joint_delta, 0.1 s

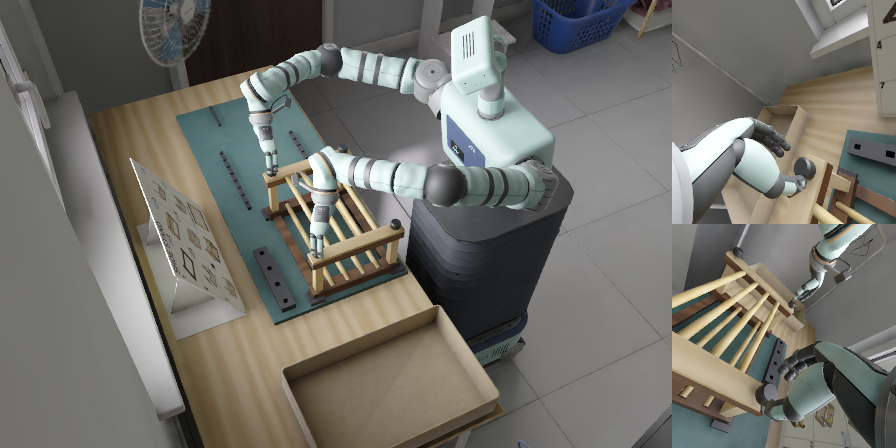R joints 87 64 -56 75 142 -90 -19, 598 -215 229, 0 0 -100, 25 97 0, 40, tips 13 13 105, 18 65 105, 3 66 105. L joints 127 34 -108 76 130 -112 157, 600 95 232, 0 0 -100, -50 -87 0, 37, tips 12 -15 104, 18 -64 105, 3 -64 105. Torso joints 187. Base. Camera 1005 1002 1489, -29 -58 -76, -90 43 1

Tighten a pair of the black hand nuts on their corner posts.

R499501500502499502500501t500500500 L500500500501500500501501t500500500i500500500m500500500 B500500500
